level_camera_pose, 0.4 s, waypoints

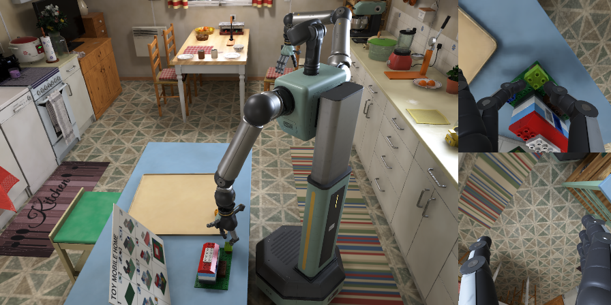R 343 717 1993, 0 100 0, -76 0 -65, 126, tips 0 -75 145, 23 74 147, 0 74 147, -23 74 147. L -35 1034 909, 2 100 1, 63 -1 -78, 25, tips 0 22 145, 23 -100 131, 0 -20 147, -23 -103 129. Base. Camera 1112, -2 56 83, 100 3 0
R586679748500600500424500435126t500500500i500500500m500500500r500500500 L491759477502600501563499422025t500500500i500500500m500500500r500500500 B500500500

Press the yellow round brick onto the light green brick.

R586679749500600500424500435126 L487751495501600501561500421031t500503500i500497497m500497500
